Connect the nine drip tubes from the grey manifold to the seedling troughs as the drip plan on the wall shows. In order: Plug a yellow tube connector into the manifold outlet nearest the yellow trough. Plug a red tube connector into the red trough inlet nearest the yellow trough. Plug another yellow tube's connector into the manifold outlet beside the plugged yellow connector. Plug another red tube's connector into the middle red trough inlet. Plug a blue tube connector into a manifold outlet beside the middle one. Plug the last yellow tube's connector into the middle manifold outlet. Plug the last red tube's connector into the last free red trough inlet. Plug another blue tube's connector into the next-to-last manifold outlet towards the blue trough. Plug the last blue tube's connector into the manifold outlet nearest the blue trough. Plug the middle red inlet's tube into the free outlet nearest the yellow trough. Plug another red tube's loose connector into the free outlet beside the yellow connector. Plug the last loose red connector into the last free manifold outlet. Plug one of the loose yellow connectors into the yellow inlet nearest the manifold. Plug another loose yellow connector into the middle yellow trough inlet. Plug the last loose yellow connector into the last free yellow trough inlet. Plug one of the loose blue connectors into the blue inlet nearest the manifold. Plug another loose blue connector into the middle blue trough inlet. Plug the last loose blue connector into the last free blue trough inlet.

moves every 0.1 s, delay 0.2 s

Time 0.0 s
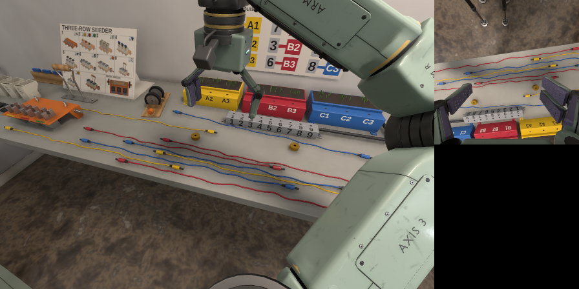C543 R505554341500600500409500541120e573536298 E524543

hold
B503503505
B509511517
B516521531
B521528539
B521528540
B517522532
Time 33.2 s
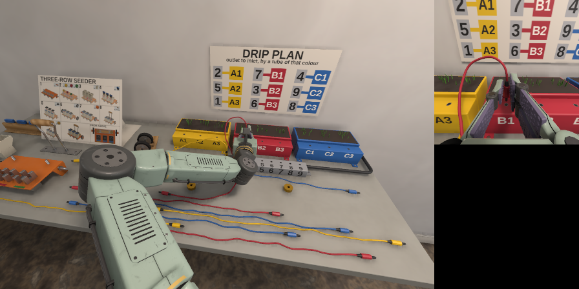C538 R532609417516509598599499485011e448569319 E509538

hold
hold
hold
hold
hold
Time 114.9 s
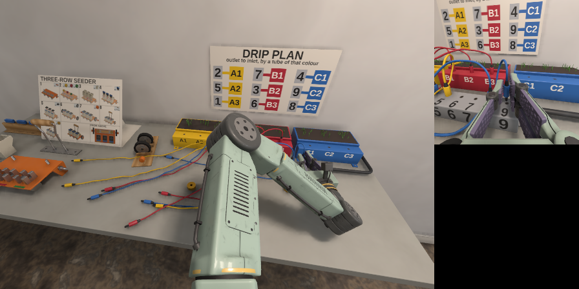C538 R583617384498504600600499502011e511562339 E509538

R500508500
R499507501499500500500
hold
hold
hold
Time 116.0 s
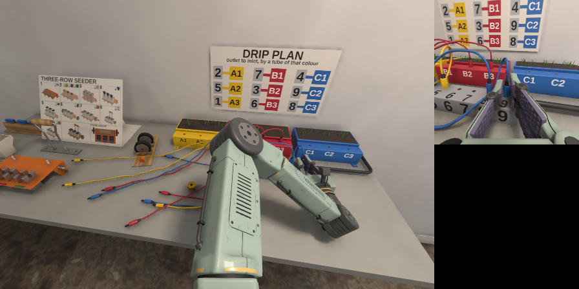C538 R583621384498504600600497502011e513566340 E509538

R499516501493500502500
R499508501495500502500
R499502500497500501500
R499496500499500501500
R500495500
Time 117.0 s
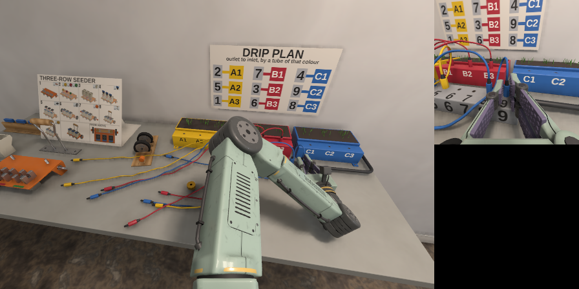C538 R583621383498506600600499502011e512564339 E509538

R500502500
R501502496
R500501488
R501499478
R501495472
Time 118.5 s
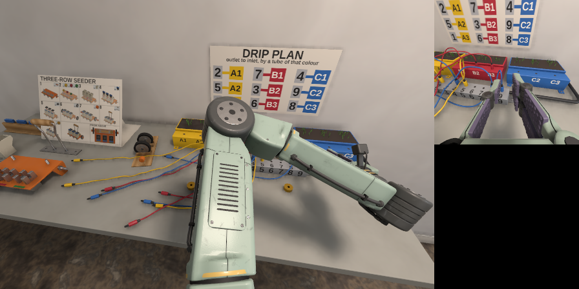C538 R588598365498534594600500502022e507552336 E509538

hold
R501500500
R503495502501500498500
R507485505501499495500
R511473509502498491500
R515462512503497487500
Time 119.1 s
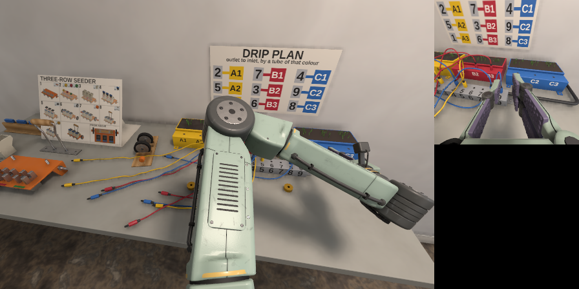C538 R588597366498534594600498503022e507551336 E509538

R517451515504496484500
R518439517505495480500
R515429518505494476500
R510418519505493473500e504493497
R503413519504493471500
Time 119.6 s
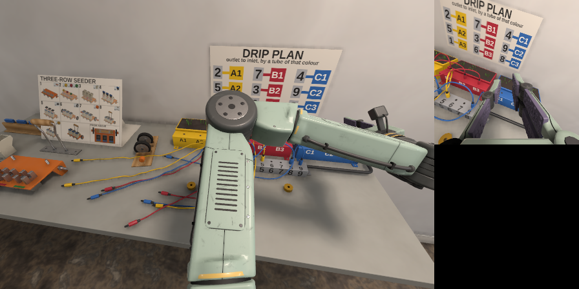C538 R597571373500528596595469509022e509548335 E509538

R495407521503492468500
R485404521502492465500e503491496
R475405521500492464500e503491496
R464412521498491464500e502490495
R454418523496491462500e501489494
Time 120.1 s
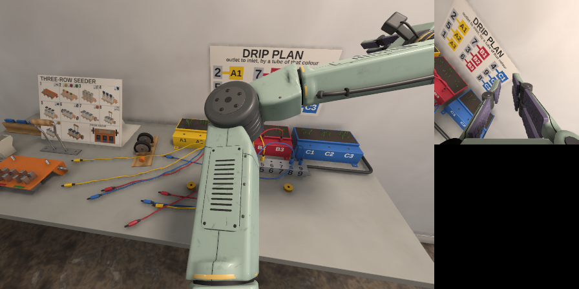C538 R595523384501525597560422520022e511543332 E509538

R447430524494492462500e499490495
R444445525493493464500e498491496
R444459526491493466500e498492496
R444472528488494467500e499492495
R450485528487495469500e499493496
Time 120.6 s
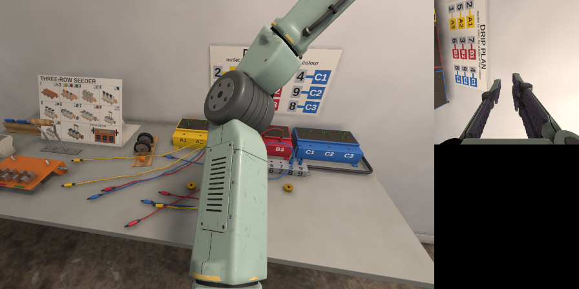C538 R572488395506534594501406534022e512537329 E509538

R457498527486496471500e498495497
R465507526486497474500e498495498
R473514523486498477500e498496498
R481518520486500479500e498497499
R488520517487501483500e499497499
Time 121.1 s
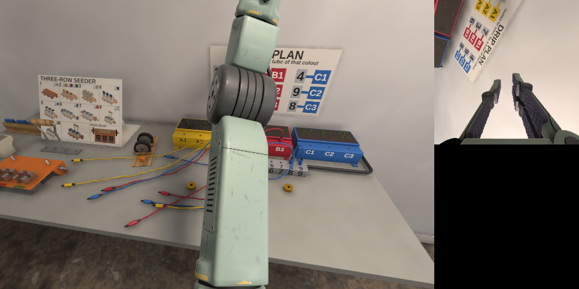C538 R546482411525552582448436556022e511533327 E509538

R494521514487501485500e499497499
R499519510489501488500e499498499
R501516507491501491500e499499499
R501512505493501493500e500499498
R501508503496501496500e500499499
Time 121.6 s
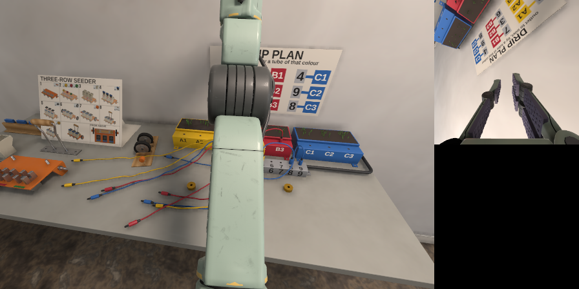C538 R541493418543560568435468569022e510531326 E509538

R501504501498500498500
hold
R500500500
hold
hold
B500501500
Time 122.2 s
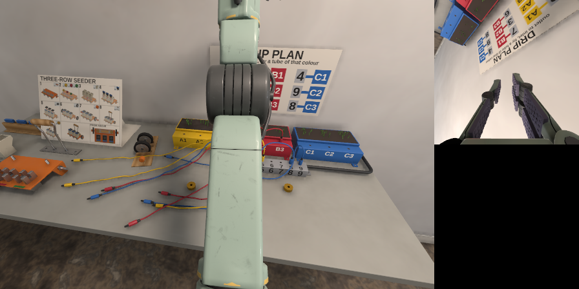C538 R542496419547561564434476571022e510530325 E509538

B500504500
B499509500
B498514500
B497519500
B497524500
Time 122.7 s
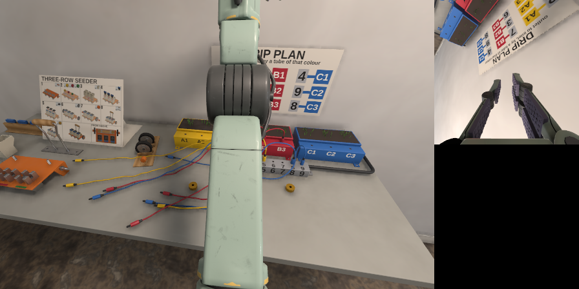C538 R542496419547561564434476571022e511531325 E509538

B497529500
B497532500
B496536500
B495539500
B495541500
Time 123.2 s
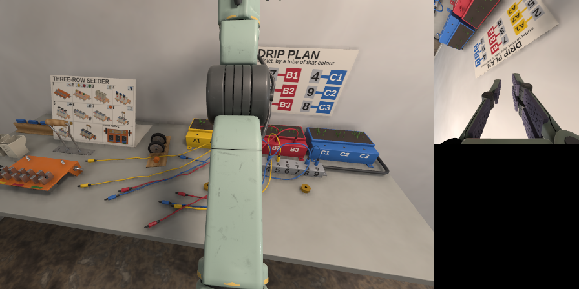C538 R542496419547561564434476571022e512531325 E509538

B495542500
B495542500
B495542500
B495542500
B495541500
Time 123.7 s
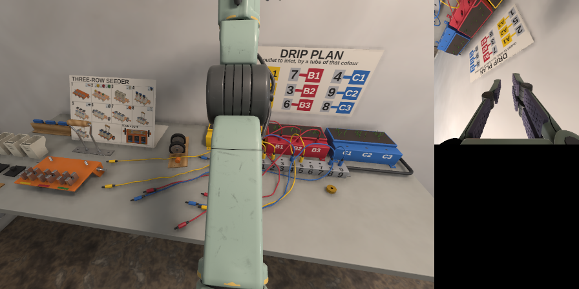C538 R542496419547561564434476571022e513531325 E509538

B496539500
B496537500
B496534500
B496531501
B497527500
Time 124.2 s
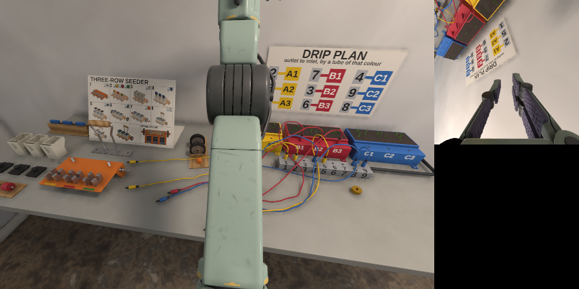C538 R542496419547561564434476571022e512531325 E509538

B498523500
B498518500
B498512500
B499507500
hold
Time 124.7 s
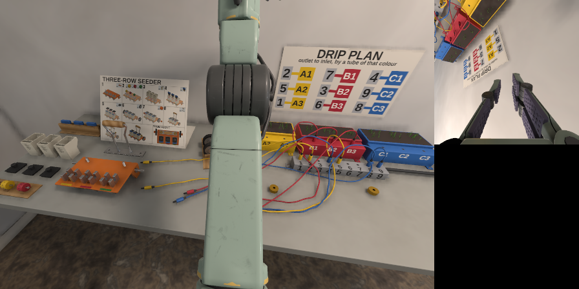C538 R542496419547561564434476571022e511531325 E509538

hold
hold
hold
hold
hold
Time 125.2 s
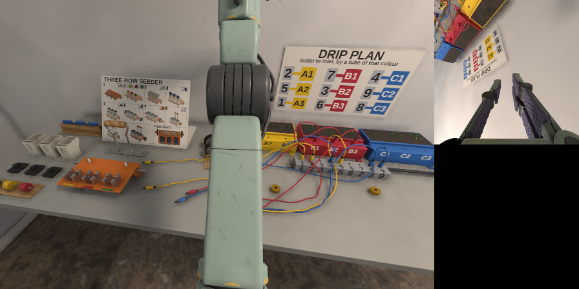C538 R542496419547561564434476571022e510531326 E509538

R500499500
R500497500501499499500
R500493500501497497500
R500489500502494496500e506503501
R498485499503492494500e510504503
R495482499503490491500e511506503
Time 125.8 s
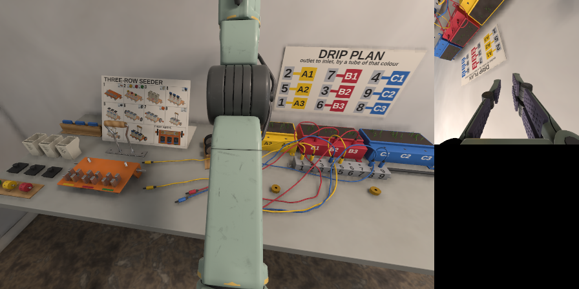C538 R542494419547559566431477569022e511531326 E509538

R490480500503488489500e512506503
R486479499503486486500e514507503
R480480499502484483500e516508502
R471484500501481480500e518509502
R462491501499478477500e520510502
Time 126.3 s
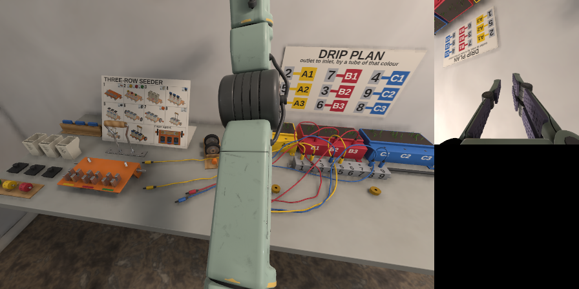C538 R538484419542547577417487554022e517534327 E509538

R454502502497477474500e521512502
R448515502494475472500e523512501
R442531502491473470500e525513500
R441548501488472470500e525513499
R440567499484470469500e525513498
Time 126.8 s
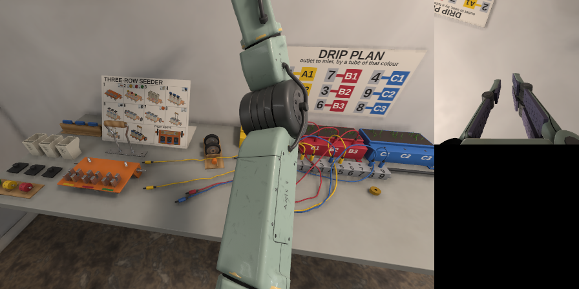C538 R513484419525535590407535512022e527539328 E509538

R445583494481470470500e525514497
R451598487478470472500e526515496
R461607479475470475500e525514494
R469614469472470477500e525514493
R479615459471471480500e523514493
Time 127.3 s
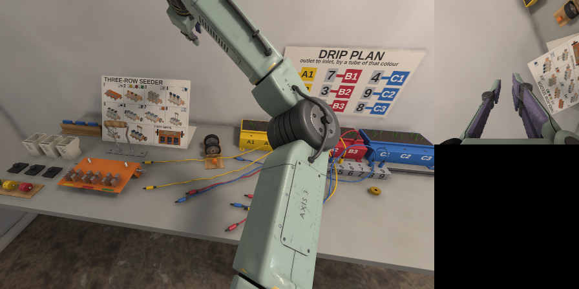C538 R484526416502556583449571453022e541547326 E509538

R487609451470473484500e522513492
R495600445471476487500e520513492
R500590441471478490500e518512492
R503574441473481494500e516510492
R505564442475483496500e514510493
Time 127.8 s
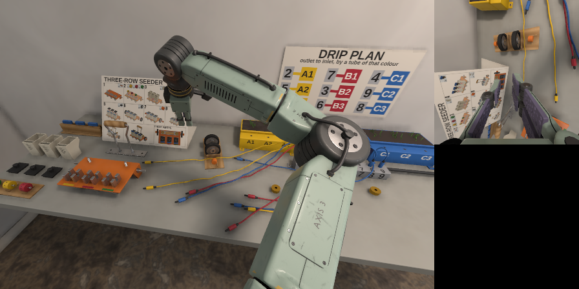C538 R476584391494590543504543410022e554555322 E509538

R506548449479487497500e512509494
R506537456482490498500e509507495
R504526466486493500500e507505496
R503515478491495500500e505503497
R501507490
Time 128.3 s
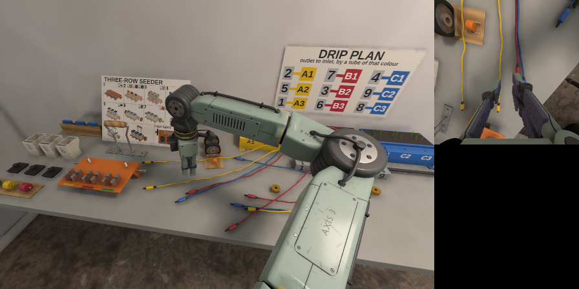C538 R479613364494600504530506405022e561559318 E509538

R500502497498499500500
R500500500499500500500
hold
hold
R511514504
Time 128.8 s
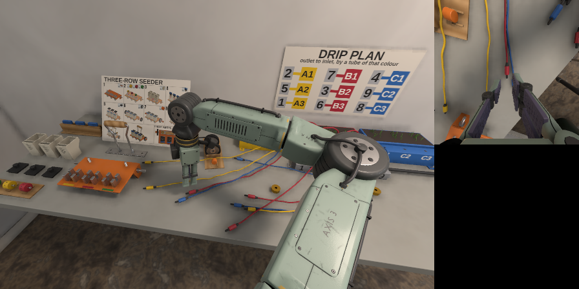C538 R479616359493600498533500406022e562561317 E509538

R520528508500499500500
R515531506e510515495
R503525502e504511499
R499518500e502507500
R499512500
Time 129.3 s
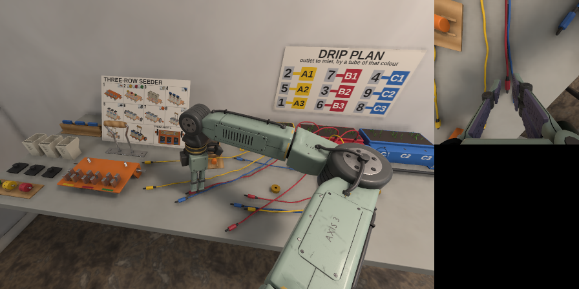C538 R484625361493600497534500406022e565566316 E509538

R500505500
R499502500
R498500505
R497500509
R496500511
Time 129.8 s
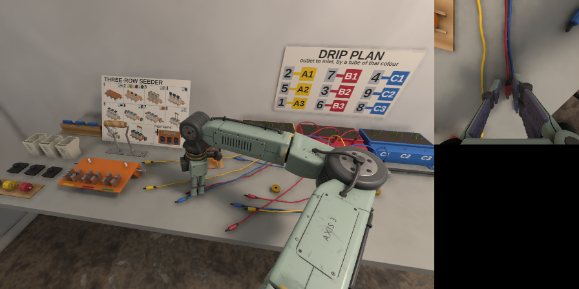C538 R484630362493600498534500406022e565568316 E509538

R496500510
R499500504
R501501498
R501503497
R500505499
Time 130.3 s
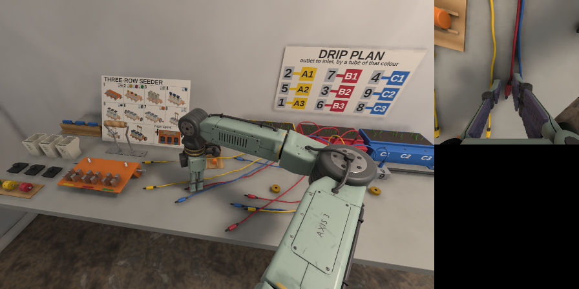C538 R483630366494600497534500406022e563569319 E509538

R500504500
hold
R500502500
R500502500500500500478
hold
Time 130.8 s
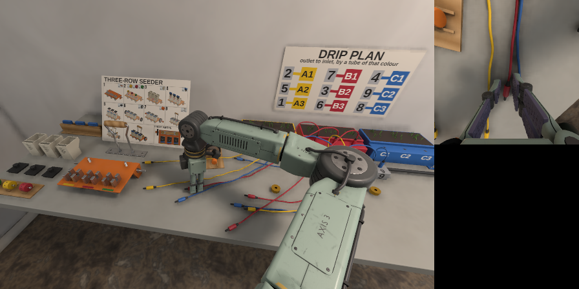C538 R483632365494600497534500406022e563569319 E509538

hold
hold
hold
R500500500
hold
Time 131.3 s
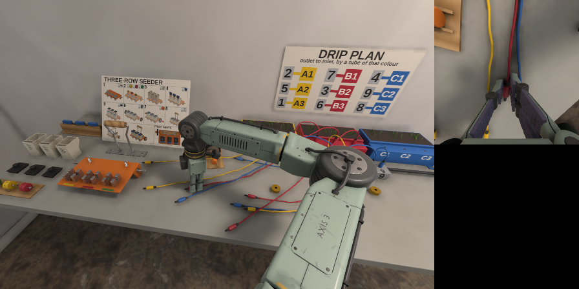C538 R483632365494600497534500406013e563570319 E509538

hold
hold
hold
R500488500
R501467500e499480497
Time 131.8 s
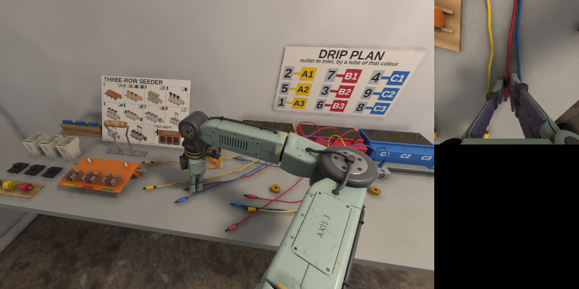C538 R483632365494600498534500406011e563570319 E509538

R501463500
R501479500
hold
hold
hold
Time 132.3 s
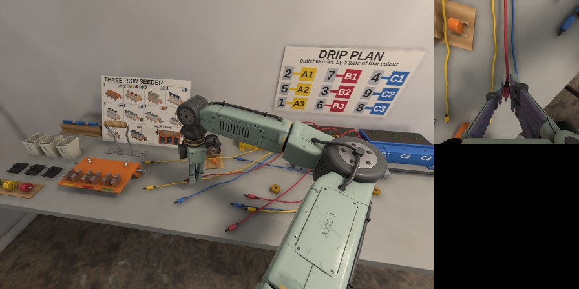C538 R483620365494600498534500406011e563563318 E509538

hold
R500500500
R505497498
R515491494500498500500
R528486489501496498500
R541485486503495493500e522487474
R552486485505494488500e522478468
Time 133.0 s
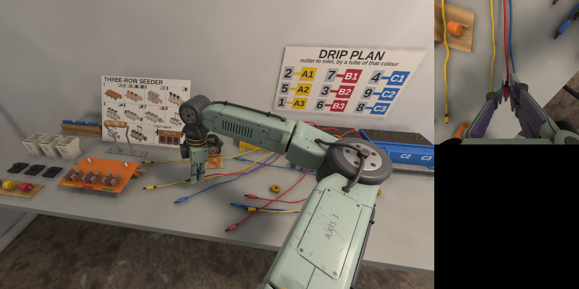C538 R486619364494600498535500406011e565563315 E509538

R558486486507493483500e520475465
R563485487509492480500e518474462
R564485489510492478500e517474459
R565485492511492477500e516477457
R565485495513492477500e514481455
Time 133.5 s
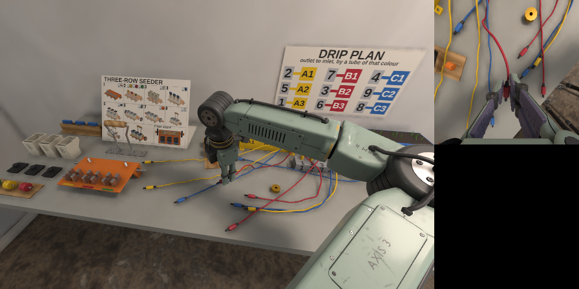C538 R510612357513599507545501410011e577553298 E509538

R564484498514491477500e515490453
R563483501516491476500e517505455
R563483504517492475500e515507454
R563483507519493475500e516516453
R563482510520493475500e514519453
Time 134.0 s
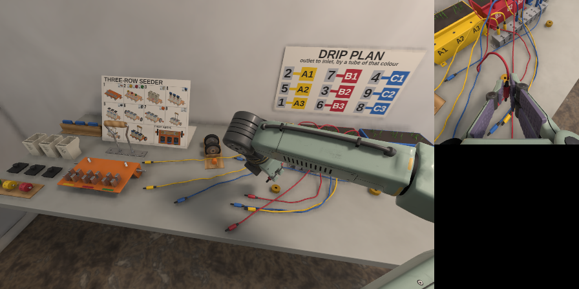C538 R549602354551578537560499420011e586547273 E509538

R564482513522494475500
R562482518522493476500
R559483523521491477500
R554489530517486483500e504520470
R547500538510479491500e502519474
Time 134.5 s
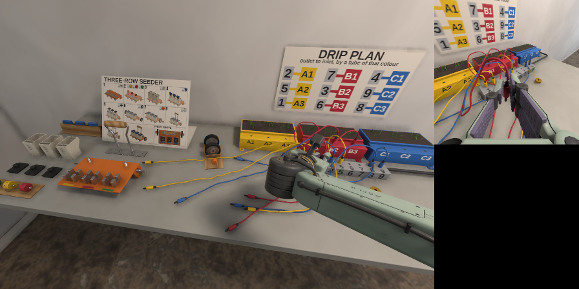C538 R579594359569536563568498426011e592554249 E509538

R534516538503477496500e504526481
R515534529501479498500e506540489
R503541520501485499500
R500537514500492499500
R501525514500497500500
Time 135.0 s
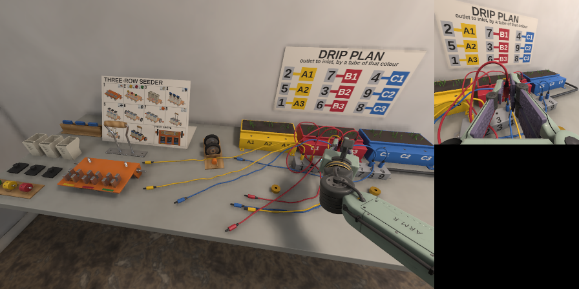C538 R603594376551508586586496450011e594568239 E509538

R502513519
R503508522
R503507520
R502509513
R500511505
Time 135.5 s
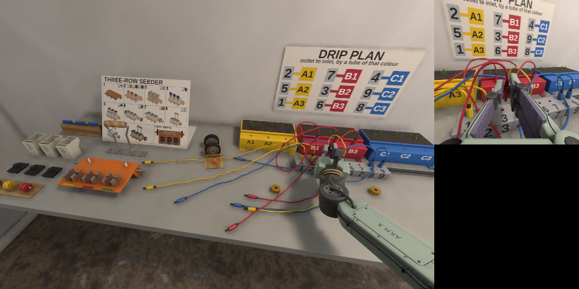C538 R604608386541507591591495459011e595580245 E509538

R500511499
R499508495
R499504495
hold
R500501500
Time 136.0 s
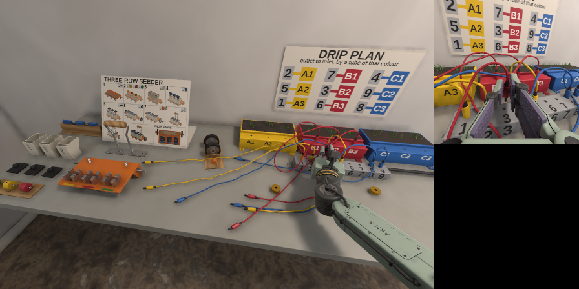C538 R604613389541507591591495459011e595584248 E509538

hold
hold
hold
hold
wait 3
R499505501500499499500
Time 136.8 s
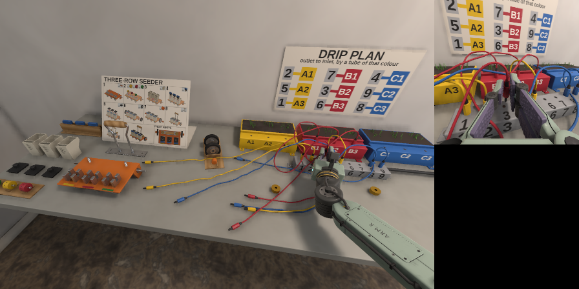C538 R604614388541507591591495459011e595585247 E509538

R497509501501499499500
R498511501
R499510500
R500509500499500500500
R500509500
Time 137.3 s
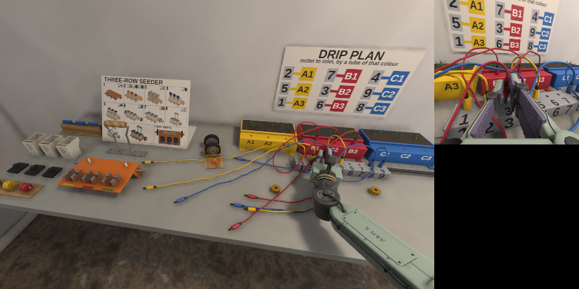C538 R603617389540506591591495460011e595588247 E509538

hold
hold
hold
hold
R501512501497500501500
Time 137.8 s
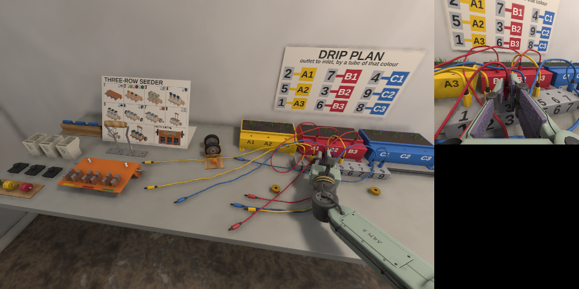C538 R603619389540505591591495460011e595590248 E509538

R501519501496500502500
R501524501496500502500
R501529501495500503500
R501529501
R501525501
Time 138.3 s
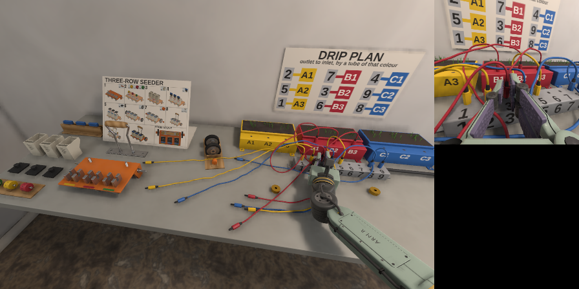C538 R604620390540505591591494460011e595592249 E509538

R501517500495500503500
R501509500496500502500
R501502500498500501500
R501497499500500500500
R501496499
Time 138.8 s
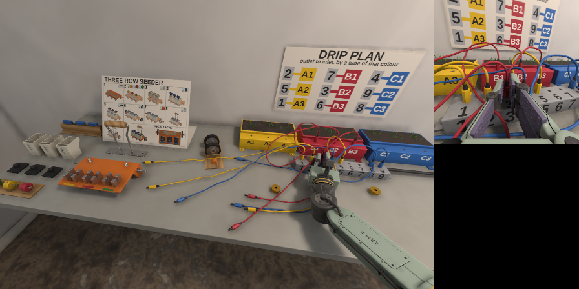C538 R603621389540505591592495460011e595592248 E509538

hold
hold
hold
hold
R500495499500500499511
hold
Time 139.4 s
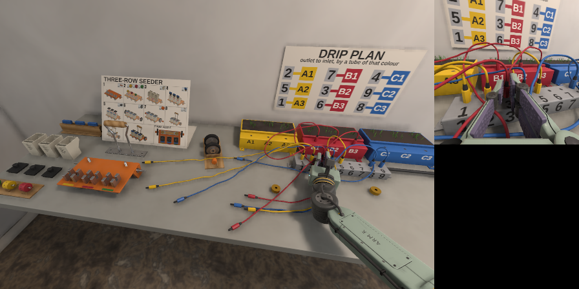C538 R603621389540506591592495460011e595591247 E509538

R500498499
R500503500500500500500
R498503497
R495501489
R491499481
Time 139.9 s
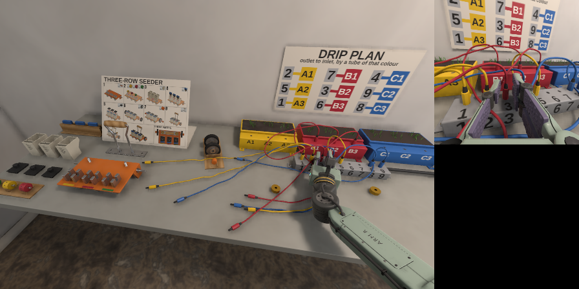C538 R604620389540505591592494460022e595591247 E509538

R488495474
R489487476
R493478485
R495466490501500500500
R494454489502501500500
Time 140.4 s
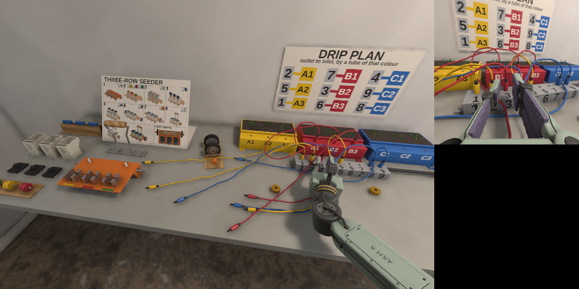C538 R599616378540505591592494460022e594588238 E509538

R490445487502502500500
R483442486501503500500
R472449486498508502500
R458461487493514505500e492444525
R446477489489517509500e496463545
